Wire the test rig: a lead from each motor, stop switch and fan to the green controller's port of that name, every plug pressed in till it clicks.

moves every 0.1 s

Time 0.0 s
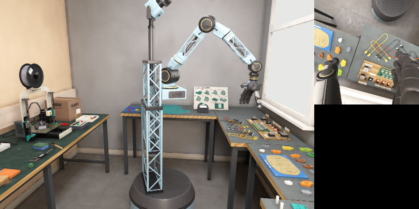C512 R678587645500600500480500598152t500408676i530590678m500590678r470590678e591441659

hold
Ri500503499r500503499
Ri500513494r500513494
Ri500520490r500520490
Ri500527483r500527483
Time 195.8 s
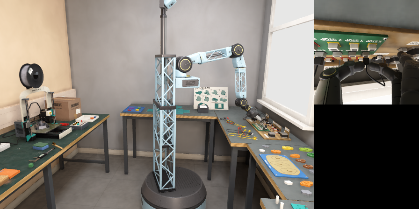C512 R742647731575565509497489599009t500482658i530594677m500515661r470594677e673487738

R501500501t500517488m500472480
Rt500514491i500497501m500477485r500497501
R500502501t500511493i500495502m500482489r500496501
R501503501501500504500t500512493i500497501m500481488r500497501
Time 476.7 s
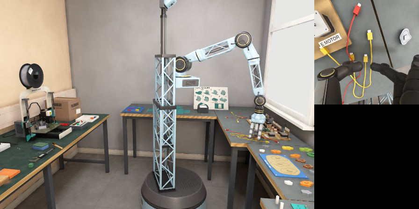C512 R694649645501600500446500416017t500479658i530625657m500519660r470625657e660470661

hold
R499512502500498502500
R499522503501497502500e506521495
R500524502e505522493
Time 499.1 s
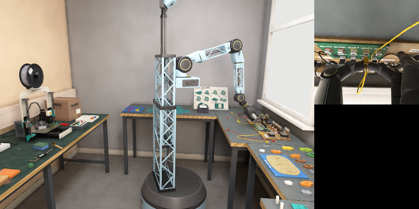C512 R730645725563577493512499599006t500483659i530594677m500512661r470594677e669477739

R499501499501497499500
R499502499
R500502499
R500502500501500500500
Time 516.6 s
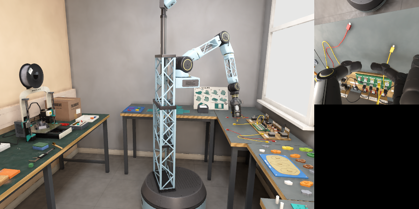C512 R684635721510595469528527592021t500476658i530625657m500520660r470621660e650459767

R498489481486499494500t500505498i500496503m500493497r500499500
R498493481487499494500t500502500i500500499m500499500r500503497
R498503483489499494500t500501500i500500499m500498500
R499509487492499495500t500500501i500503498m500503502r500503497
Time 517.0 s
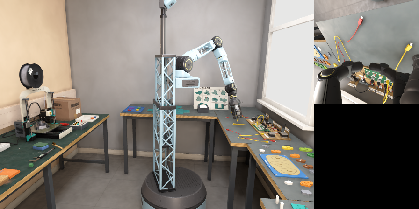C512 R683633713518587455530539587015t500478658i530623658m500517659r470620662e640469788

R500507493r500503497
R500502498498499499500
Rm500501500r500507494
hold
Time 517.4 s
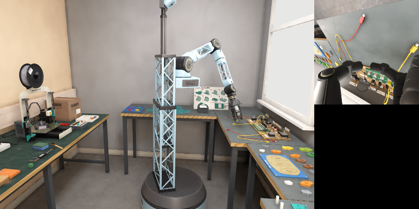C512 R683634712520586453530540587018t500478658i530625657m500519660r470620661e638474794

R499504499r500508493
R499511497r500504496
R499515497r500501498
R500514499
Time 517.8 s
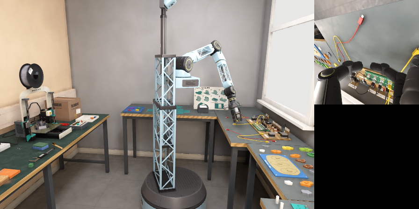C512 R683639712520586453530541586018t500478658i530624657m500519660r470624657e639479794

R500511500
R500508500
R500505500r500500501
R500502500i500499501
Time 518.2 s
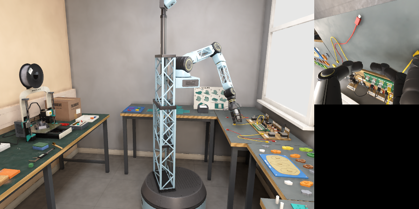C512 R683642712520586453530540587018t500478658i530625657m500519660r470625656e640482795

Rr500500501
hold
hold
R500501500r500501499
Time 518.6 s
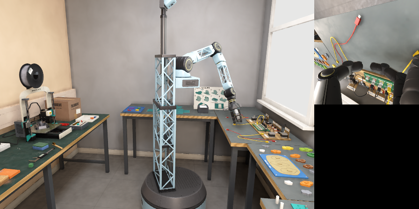C512 R683642712520586453530540587018t500478658i530625657m500519660r470623658e640482794

R500502499
R499503497
R497503494i500499501
R496504493i500498501
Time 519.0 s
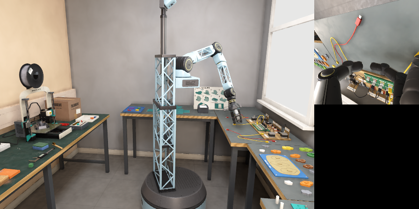C512 R682643710520587454530539587018t500478658i530626656m500519660r470623658e641482794

R496504493i500498501
R497504493i500497501
R498504493i500496502
R499502495i500496502
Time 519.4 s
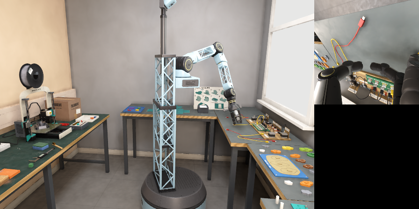C512 R681643707520587455530538587018t500478658i530619662m500519660r470623658e643482791

R499497498i500504495
R499488500i500504496
R500482500
R500482500
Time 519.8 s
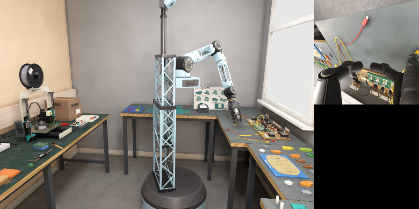C512 R681638708520586453530540587018t500478658i530618662m500519660r470623658e641479793

R500487499
R500493500
hold
R500500500
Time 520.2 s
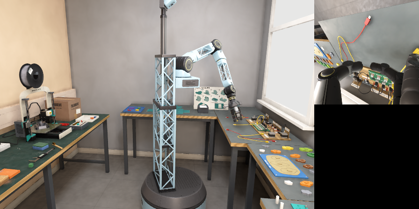C512 R681635707520586453530540587018t500478658i530618663m500519660r470623658e640476792

hold
hold
hold
hold
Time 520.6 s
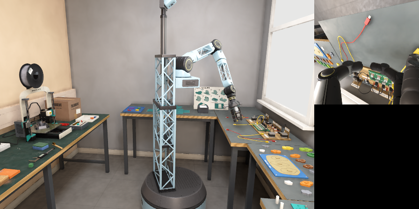C512 R681635707520586453530541586018t500478658i530618663m500519660r470623658e640476793

hold
hold
hold
hold
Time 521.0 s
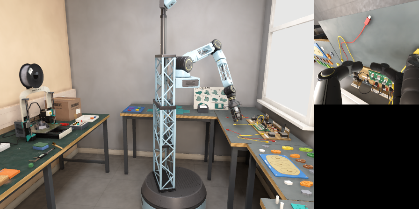C512 R681635707520586453530541586018t500478658i530618663m500519660r470623658e640476793

hold
hold
R504506507
R507512514
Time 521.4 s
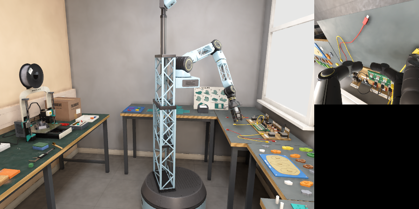C512 R682637709520586453530540587018t500478658i530618663m500519660r470623658e640477793

R506513511i500505496
R502511504
R500509500
R500507499i500504496
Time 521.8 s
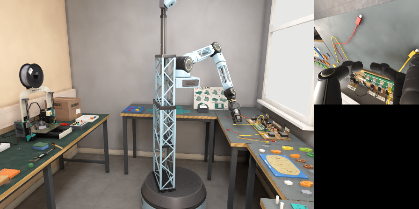C512 R683642711520586453530541586018t500478658i530623659m500519660r470623658e640482795

hold
hold
hold
Ri500504496
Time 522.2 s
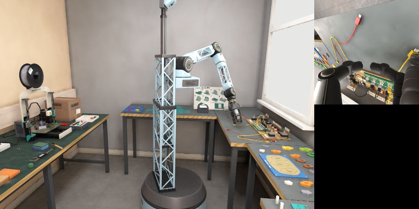C512 R683642711520586453530540587018t500478658i530621660m500519660r470623658e640482795

Ri500504497
R499501500i500500499
R500502500i500504496
R500503500i500503497
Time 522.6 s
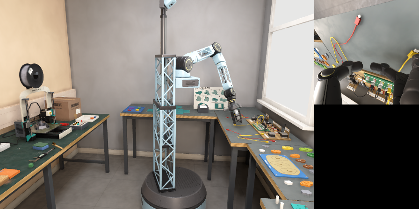C512 R683643711520586453530540587018t500478658i530623658m500519660r470623658e640483795

Ri500502499
Ri500501499
hold
hold
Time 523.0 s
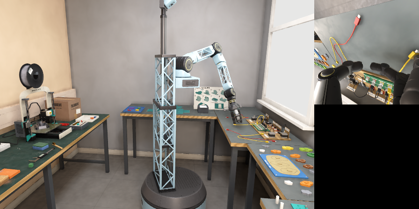C512 R683643711520586453530540587018t500478658i530625656m500519660r470623658e641483794

hold
Ri500499501
R499500499
R497500494
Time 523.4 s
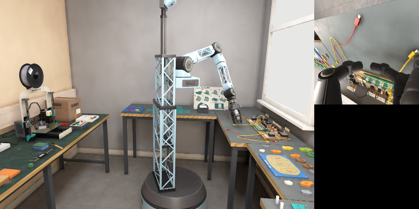C512 R683643711520586453530540587018t500478658i530625656m500519660r470623658e641483795

R494500487i500499501
R492501482
R492501481
R493500481
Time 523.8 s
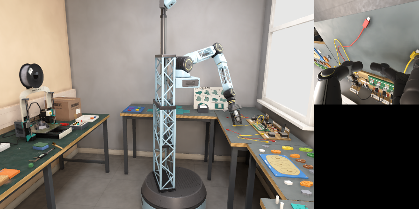C512 R680643704520586453530540587018t500478658i530626656m500519660r470623658e643484792

R494500480i500498502
R495500481
R496500482i500498502e505508497
R498498489e501504501
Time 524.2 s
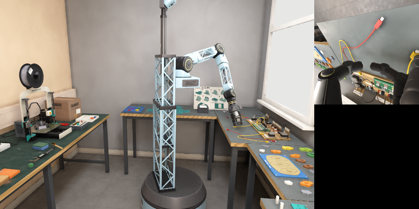C512 R678643696520586453530540587018t500478658i530625656m500519660r470623658e646486789

R499494496i500498502e498497502
R500487500e496488500
R500481500i500500499
R500478500i500501499
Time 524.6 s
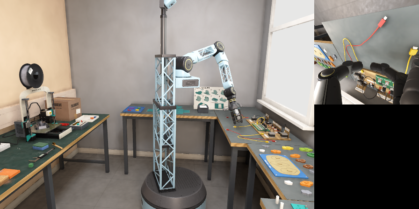C512 R678637696520586453530540587018t500478658i530623658m500519660r470623658e645481789

R500478500
R500486500
R500495500
hold
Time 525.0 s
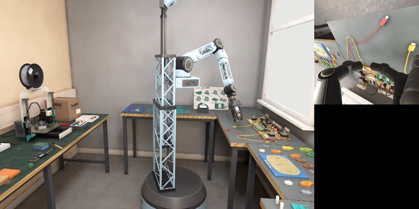C512 R678632696520586453529540587018t500478658i530625657m500519660r470623658e644474787

hold
R502503507501501506500t500501499m500499499
R505506514502503512500t500503499i500497503m500496498r500499500
R509506515503503516500t500501500i500499500m500499500r500501499
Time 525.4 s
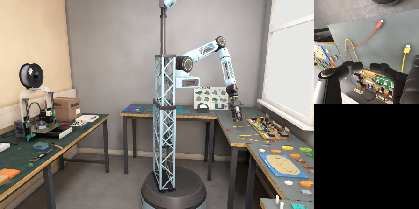C512 R678634700509588454527543586014t500480657i530624658m500517659r470621660e647470781

R508505514504503517500t500502499i500498502m500497499r500501499e526478443
R507503514505504517500t500500501i500501499m500501501e523485448
R507504515508504518500i500504496r500505496e523493449
R507506515510504519500i500503497e525500446
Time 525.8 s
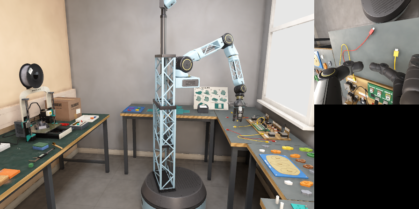C512 R681636706484591461520542589014t500480658i530622659m500518660r470623659e657464760

R508506515512505520500i500503497r500503497e524508449
R508507516516506522500i500504496e525518450
R509508519520506523500e526529453
R510509520523506522500e524535457
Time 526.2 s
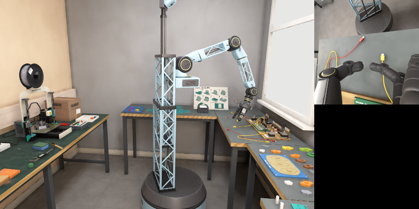C512 R683639714453587483516527595015t500480658i530622660m500518660r470624657e667471741

R509509520526507520500e523539452
R508512517527508518500e522544442
R507518513527508515500
R504523508522507511500e514549441
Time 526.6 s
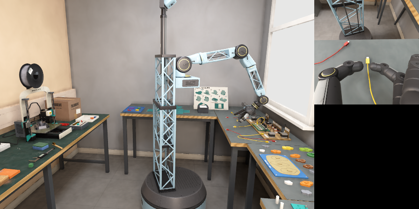C512 R686645722433572518522496597015t500480658i530622660m500518660r470625657e676490720

R502525503514505507500e508543458
R500519501507503503500e504528477
hold
hold
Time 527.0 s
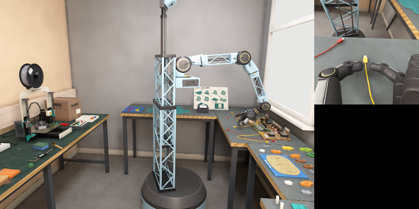C512 R686650723431567527526488596015t500480658i530622660m500518660r470625657e678502709

R500500500
hold
R497506501
R491515502500501500500
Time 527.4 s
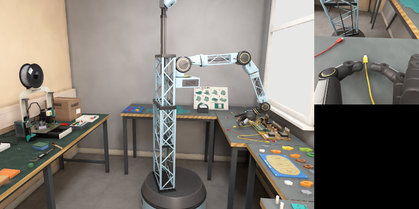C512 R685652723431567527526488596015t500480658i530622660m500518660r470625657e678502709

R489519503
R492517503
R495511502
R498505501
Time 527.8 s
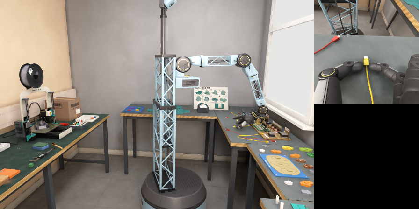C512 R682658724431567528527488596014t500480658i530622660m500518660r470625657e679507709

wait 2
R500501500
R500500500t500501500i500503497m500499500
Rt500504500m500495500
hold
Rt500504500m500495500
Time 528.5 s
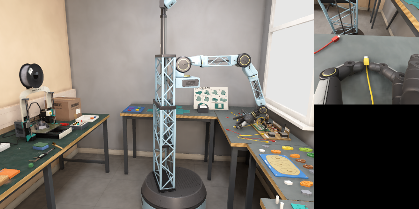C512 R682658724432567528527488596008t500483658i530621660m500514660r470625656e679507708

Rt500504500m500495500
Rt500502499i500503497m500495498r500499501
Rt500502498i500501499m500494496r500496504
Rt500504497i500500499m500492495r500493506
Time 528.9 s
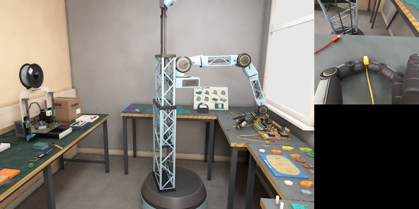C512 R682658724432567528527488596007t500483658i530620661m500513660r470624658e679507708

R499500500t500505497i500499500m500491495r500494505
R499497500r500496504
R499493500t500506497i500502498m500490495r500494505
R500487500
